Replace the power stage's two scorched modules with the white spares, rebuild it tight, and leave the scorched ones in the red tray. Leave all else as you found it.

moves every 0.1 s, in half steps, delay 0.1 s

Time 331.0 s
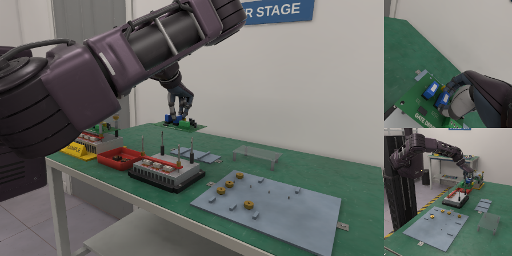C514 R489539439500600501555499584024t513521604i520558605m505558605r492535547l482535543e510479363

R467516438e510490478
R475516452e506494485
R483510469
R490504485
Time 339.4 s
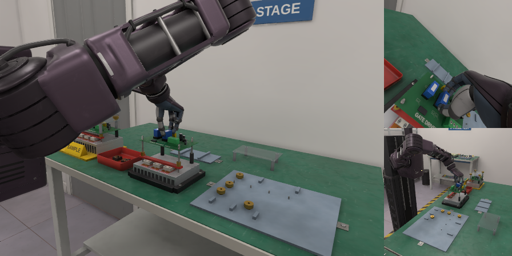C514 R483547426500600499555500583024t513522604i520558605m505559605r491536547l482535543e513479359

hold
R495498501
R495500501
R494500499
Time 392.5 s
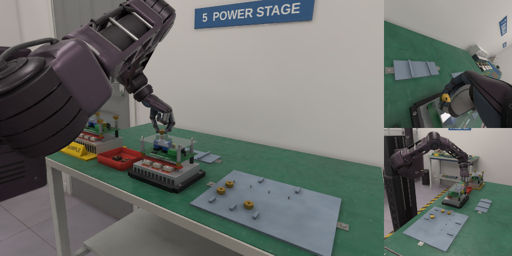C514 R477550441501600500600499500014t514526604i520552605m505553605r491536547l482535543e478477384

R497500498499460502500t500497500i500503500m500503500e536500486
R498500499499414502500t500496500i500504500m500504500e574494465
R498500499501384503500i500503500
R498500499501378503500m500501500r500500501e605510441
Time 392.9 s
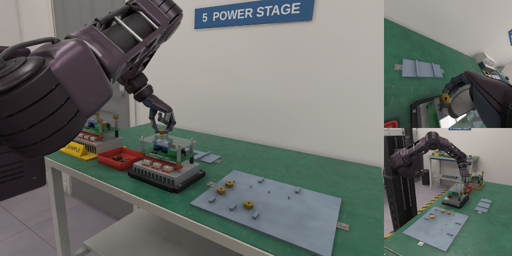C514 R477550441501600499597500525020t514523604i520555605m505556605r492535547l482535543e485476382

R496500500500376500500t499499500i500502500m500501500r500499503l500500502e618538435
R498500499500376500500l500498504
R500500500502380501500r500499505l501498505
R498498499501388503500
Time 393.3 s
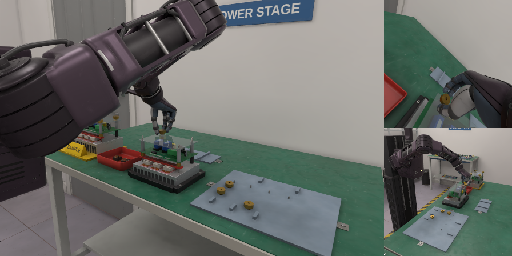C514 R477550441501600499546500589024t514521604i520558605m505557605r492534550l482535545e505481370

R496498500499396502500t499500500l500500501
R497498501500402500500m501501500r500500502l500500501
R498498503502406501500l500500501e536578491
R498500503502402501500l500499502e529614506
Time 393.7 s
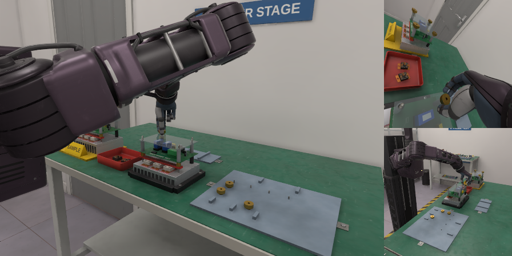C514 R477550440501600499484501599025t513521604i520558605m505558605r492533553l482533548e515488362

R500502500499396502500t500501500i499499500m500499500r500501501e509618524
R499502497500388500500t500505500i499495500m500496500
R497500498500382500500i500495500m500496500r500500501
R494498499502406501500t500504500i500495500m500495500e453518560
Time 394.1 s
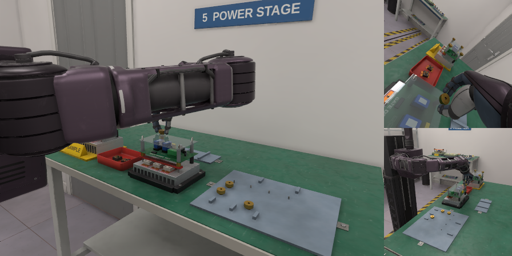C514 R478550441500600499420501560022t513522604i520557605m506557605r492534555l482532550e517508366

R496498500502446501500t500501500i500499500m499500500
R497498501501510498500t500509497i499497498m499497498r500500499l501501499
R498502499500570496500t501518494i499494497m500494497r500500497l501500498
R498500499499606497500t501520493i499492497m500493497l501500498e548460435
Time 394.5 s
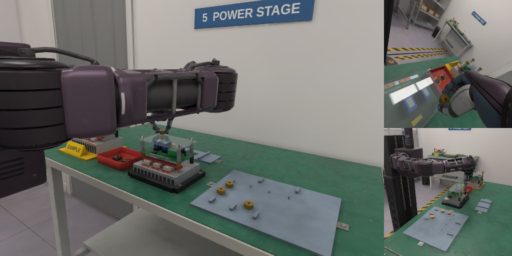C514 R477550441499600500403499523018t514523605i520553605m505554605r492534556l482532550e512511373

R497498501503614499500t502519493m500493497r500500497l501500498
R497498501502608501500i498491498l501500498
R496498500502604501500r500500498l500500498
R495498501501600503500m500492497r500500498l500500498e482426499
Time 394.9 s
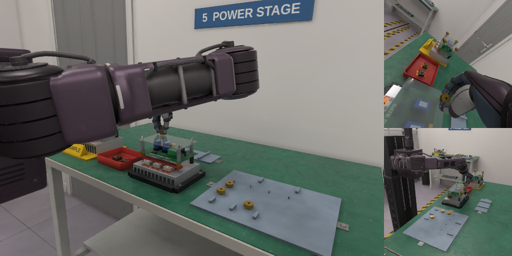C514 R477550441501600500444501583014t513526604i520552605m505553604r492534552l483533547e519501363

R496498502499602502500
R497498501500608500500t504518494i499491497r500500498l500500498e457450533
R497498501500616500500
R497498501500622500500e428462559
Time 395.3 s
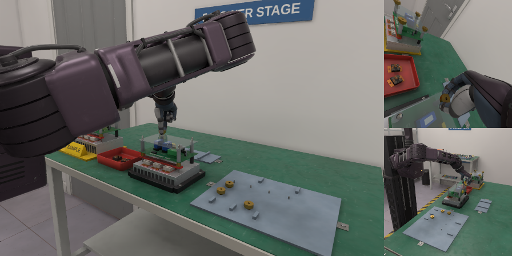C514 R477550441500600499500501600014t512526604i519552605m505553604r492533550l482533545e514489365

R497498501500624500500r500501499l500501499e403448566
R497500501499626497500e374436567
R497498501499626497500e379462563
R498498499498624499500t503517494e379482559
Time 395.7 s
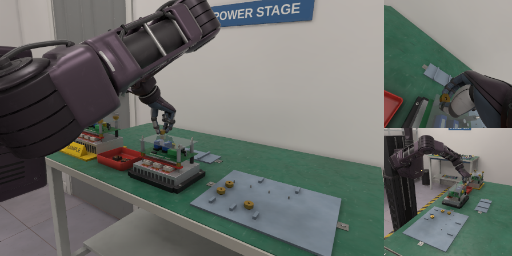C514 R477550441499600500572501569014t513526604i520552605m505553604r492534548l482533544e497479376

R498498499498596499500t502508498i499496499m500496499e401492541
R496498500498556499500t499500500i500501500m500501500
R497498498500492500500t500498500i500503500m500503500e504498498
R498500499500430500500t500496500i500504500m500504500e563498472
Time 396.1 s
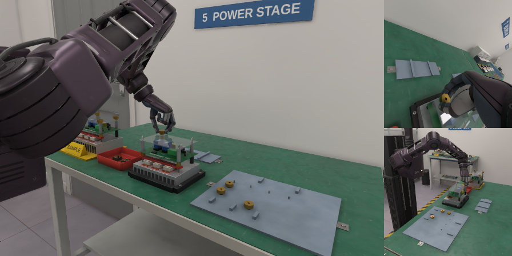C514 R477550441500600500600500501015t512525604i520553605m505554605r492534548l482534543e478477384

R498500499500390500500
R497500498500378500500m500501500e601502443
R497498498499376502500t500498500i500502500r500500502l500500501e617530436
R498498499499378502500r500500503
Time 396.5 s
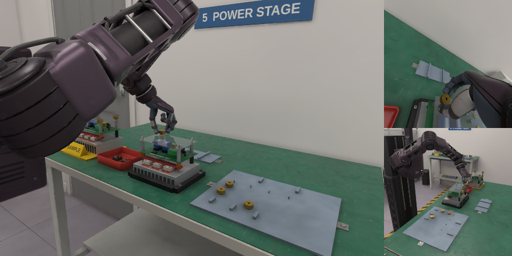C514 R477550441500600500582500557023t512522604i520556605m505558605r492534548l482534543e492476377

R501500498500382500500m500501500l500499504
R498500499502386501500r499501504l500499503
R497500498500392500500m500501501r500500503
R499498502502400501500l500500501
